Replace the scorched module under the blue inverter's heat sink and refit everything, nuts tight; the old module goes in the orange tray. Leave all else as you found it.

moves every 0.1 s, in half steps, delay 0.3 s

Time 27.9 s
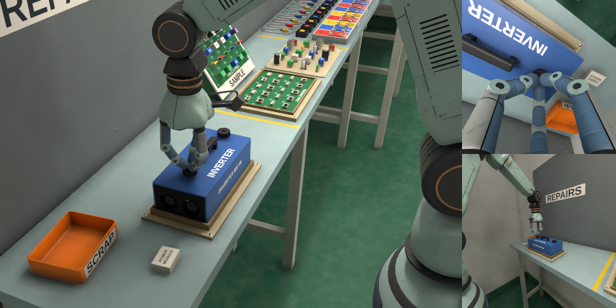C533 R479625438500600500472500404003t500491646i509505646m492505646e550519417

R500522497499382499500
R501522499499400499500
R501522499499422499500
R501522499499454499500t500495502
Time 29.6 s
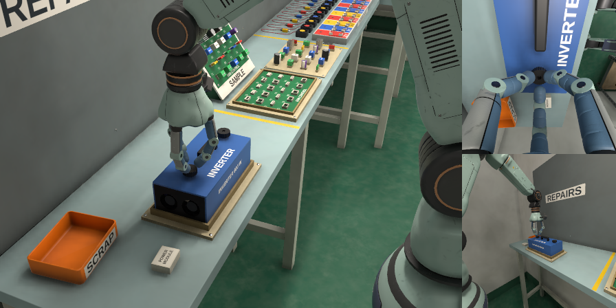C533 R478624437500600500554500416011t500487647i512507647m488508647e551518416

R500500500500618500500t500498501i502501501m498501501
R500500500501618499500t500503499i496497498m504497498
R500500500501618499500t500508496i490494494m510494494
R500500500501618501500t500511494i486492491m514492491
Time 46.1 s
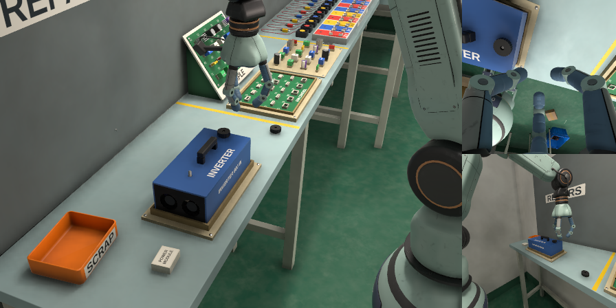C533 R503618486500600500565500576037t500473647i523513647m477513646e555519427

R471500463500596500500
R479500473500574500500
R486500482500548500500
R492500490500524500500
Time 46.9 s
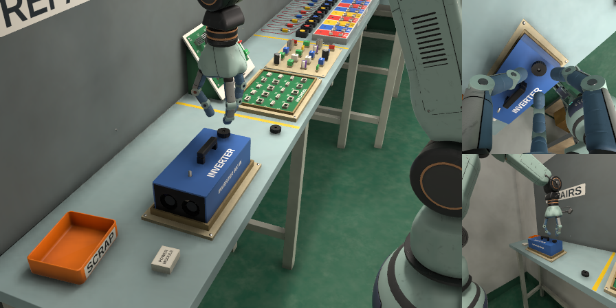C533 R494618473500600500597500478037t500473647i523513647m477513646e554518423

R503528500
R501538499
R500538500
R500532500
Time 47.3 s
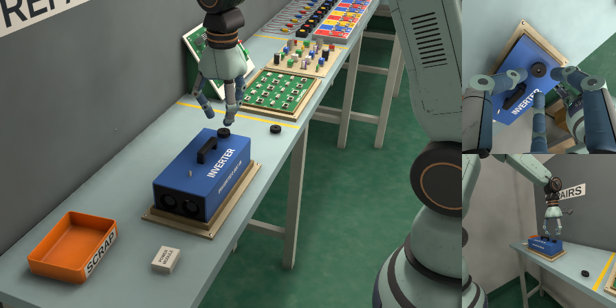C533 R494620474500600500598500478037t500473647i523513647m477513646e554519423

R500526500
R501514499
R500504500
hold
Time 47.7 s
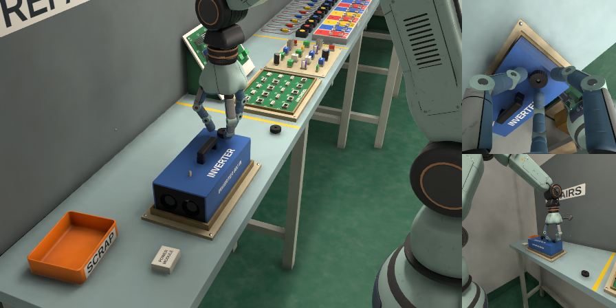C533 R494627473500600500598500478037t500473647i523513647m477513646e551520425

Rt500505500i495497500m504498500
hold
Rt500505500m504498500
Rt500505500i495497500m504497500
Rt500505500m504497500
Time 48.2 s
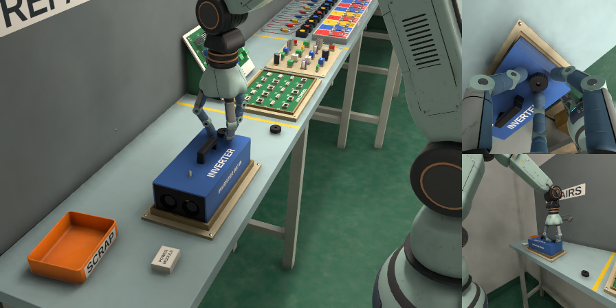C533 R494628473500600500598500478036t500474647i522513647m477513646e550520426

Rt500501500m504497500
Rt500505498i494497497m505497498
Rt500510495i488493493m511494494
Rt500514493i483491490m516491490
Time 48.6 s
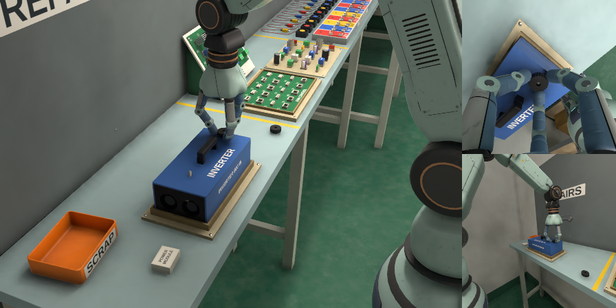C533 R494628473500600500598500478025t500480647i517510647m482510647e550520426

Ri484491491m515491491
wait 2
R501500499500476500500
R501498499499446501500
R501498499499422501500
R500500500500406500500
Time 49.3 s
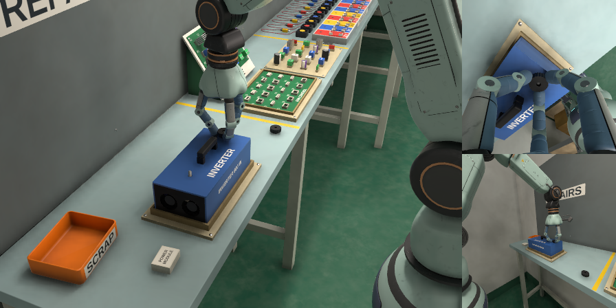C533 R494628473500600500598500480022t500481646i516509646m483510646e550520426

R500498500500400500500
R501498499499398499500
R501500499499396499500i486490491m515493492
R501500499500396500500
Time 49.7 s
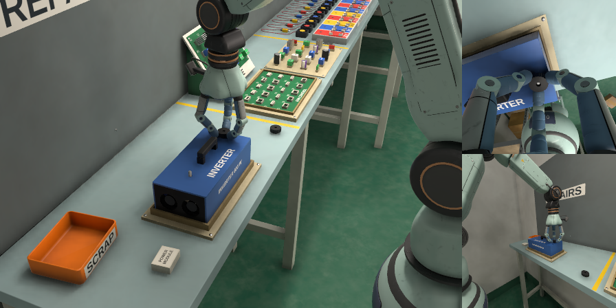C533 R494628473500600500591500541022t500481646i515510646m483509646e551520426

R501498499499398501500
R503498500499398501500
R501498501500396500500
R501498501500396500500
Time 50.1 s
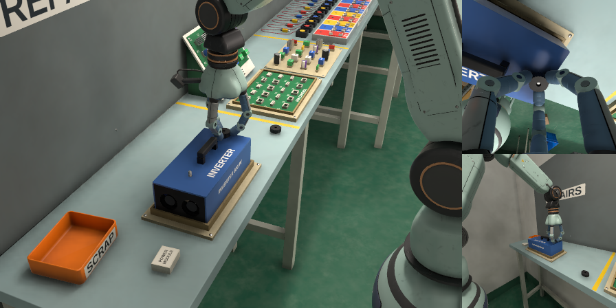C533 R494628473500600500537500593022t500481646i516509646m484510646e550520426

R501498501499396499500
R501498501499398499500
R501498501500414500500
R501498501500434500500
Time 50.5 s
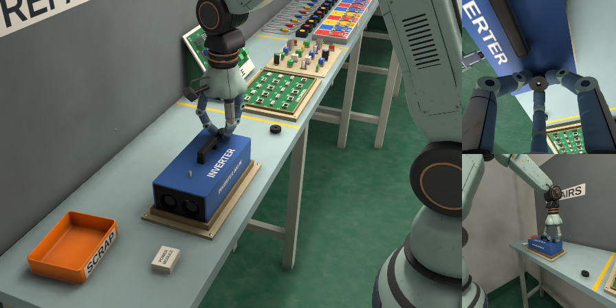C533 R494628473500600500462500592022t500481646i516509646m484510646e551520426

R501498501500462500500
hold
hold
Rt500509496i488493494m510493495
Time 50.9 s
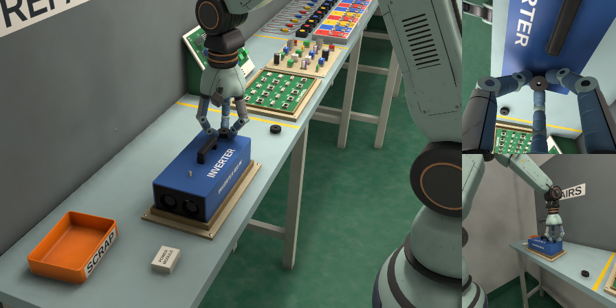C533 R494628473500600500417500556022t500481646i516509646m484510646e550520426

Rt500503499i496497499m504498499
Rt500499500i501500500m499501500
Rt500497500i503501500m497502500
Rt500496499i503502499
R500500500t500497500m497501500
Rm499500500
Ri501501500m499500500
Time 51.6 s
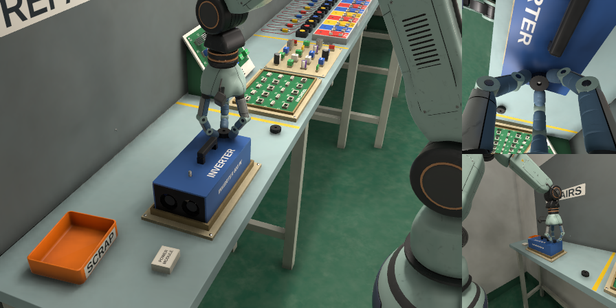C533 R494628473500600500416500554026t500479646i519510647m483511646e551520426

R500498500t500499500m499500500
R500484500m498500500
R500472500500504500500t500504500i497498500m503498500
R500480500500528500500
R500494500500556500500
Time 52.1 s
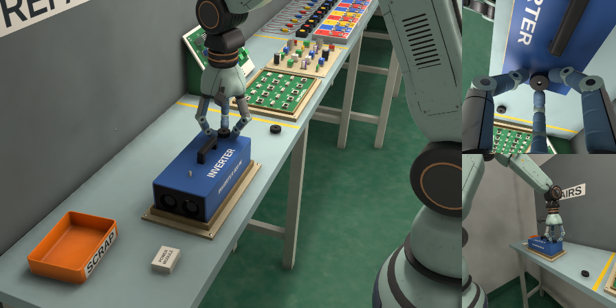C533 R494628473500600500416500554031t500476646i521512646m480512646e551520426

R499500501500582500500t500504500i497498500m503498500
R500500500500600500500t500504500i497498500m503498500
R500500500500608500500t500504500m503498500
R500500500501610499500t500504500i497498500m504498500
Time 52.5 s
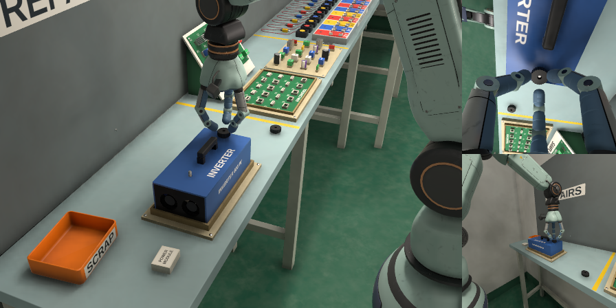C533 R494624473500600500429500571025t500480646i518510646m482510646e552519425

R500500500501612499500t500504500i497499500m504498500
R500500500500612500500t500504500i497499500m504498500
R500500500501610501500t500504500i497498500m504498500
R500500500501610499500t500503500i497498500m503498500
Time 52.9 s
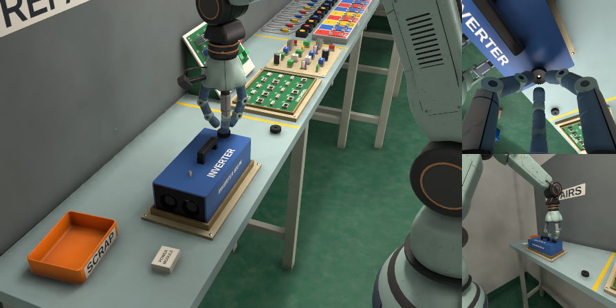C533 R494624473500600500500500600017t500484646i515508646m486508646e552520425

R500500500501610499500i497498500
R500500500500610500500i500501500
R500500500500610500500t500504498i496498498m505497497
R500500500501608499500t500501500i498499500m501500500
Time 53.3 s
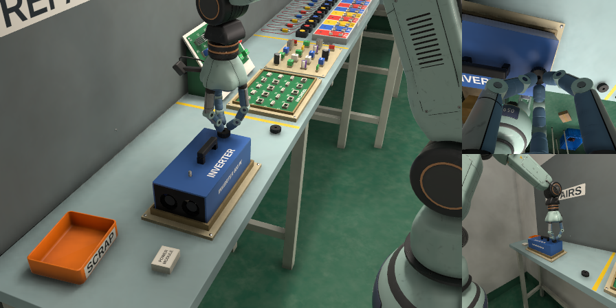C533 R494624473500600500574500567008t500489646i512507646m490506646e552519425

R500508500501592499500t500504498i495497497m505497497
R500516500500566500500t500507497i491494495m509494495
R500518500500510500500t500499501i502501501m498501501
R501516499500456500500t500502499i497498499m503498498
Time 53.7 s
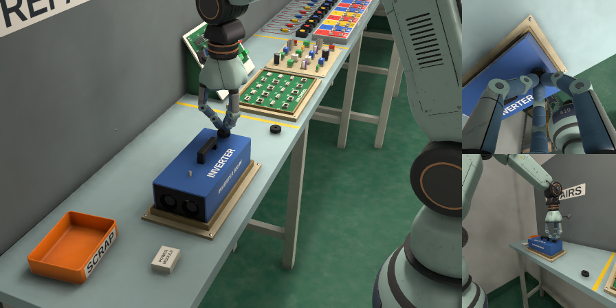C533 R494624473500600500600500491002t500492646i509505645m493504645e552520425

R501518499500414500500t500506497i491495495m509494495
R501518499499390499500t500509495i487492492m513492492
R503516500499382499500
R503516500499380499500
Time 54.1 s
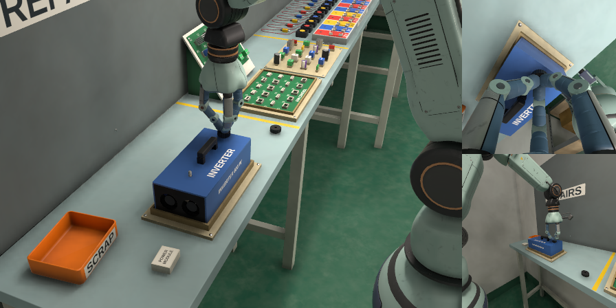C533 R494626473499600500598501479000t500493645i508505645m494504645e551520425

R503516500499382499500
R503516500500380497500
R503516500501380499500
R504516501499380499500
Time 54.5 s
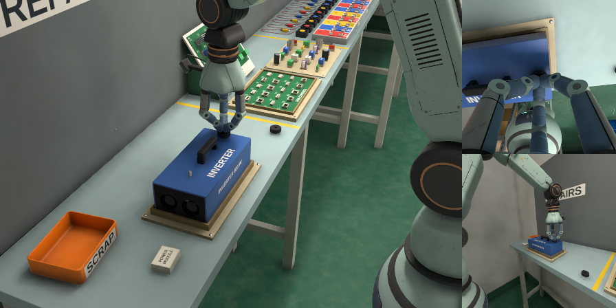C533 R494626473499600500582501558000t500494644i506504644m494503644e551520425

R503516503499380499500
R503516503499380499500
R503516503500380500500
R503516503500380500500
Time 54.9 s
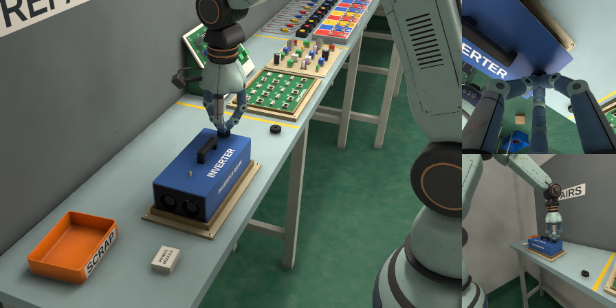C533 R494626473499600500508500600000t500494644i506504644m494503644e551520425

R502516504500380500500
R500516503499380499500
R500516503500380500500
R500516503500380500500
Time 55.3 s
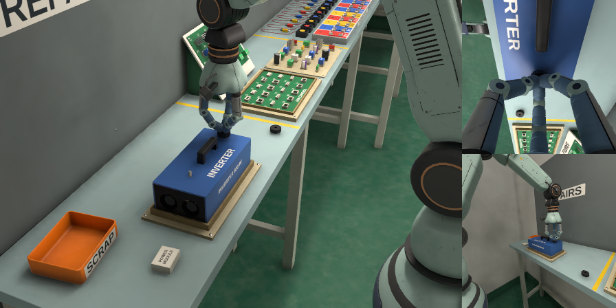C533 R494626473499600500428499569000t500494644i506504644m494503644e552520425

R500516503500382500500
R499516501500380500500
R499516501500380500500
R499516501499380499500
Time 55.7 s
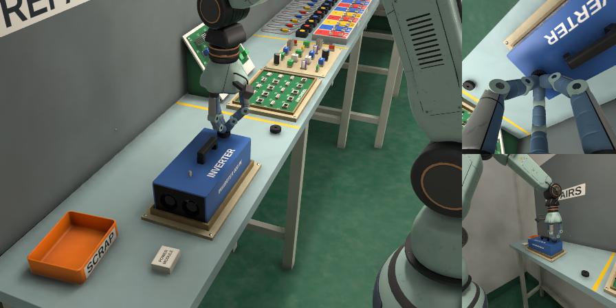C533 R494626473499600500401499489000t500494644i506504644m494504644e552520425

R499516501499380499500
R499516501500380500500
R499516499500380500500
R499516499499382499500
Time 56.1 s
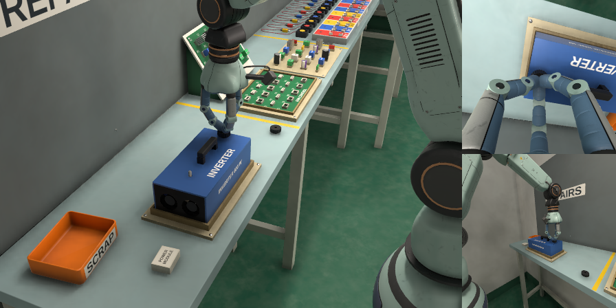C533 R494626473500600500445500417000t500494644i506504644m494503644e552520425

R499516499499400499500
R499516499499422499500
R499516499499456499500
hold
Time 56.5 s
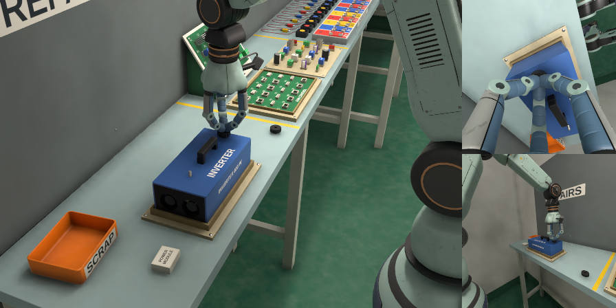C533 R494626474500600501528501404000t500494644i506504644m494503644e552520425

R501516499499496499500
hold
R501514499
R500502497t500505498i493496496m508495496
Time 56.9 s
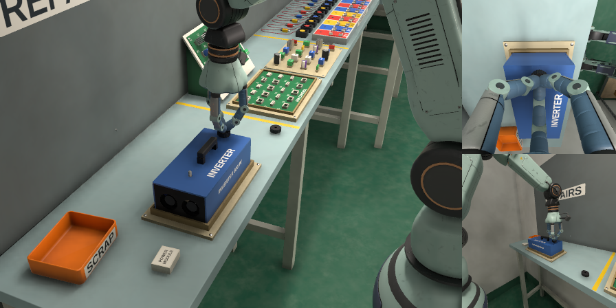C533 R494626474500600501560501420000t500494644i506504644m494504644e551520425

R500492497499502499500t500498501i501500500m500500499
R500490500500526500500t500493502i505503502m494503502
R500492500500558500500t500497502i503502502m498501502
R500496500500588500500t500502499i497499499m503498499
R499498501500608500500t500501501i499500501m500500501
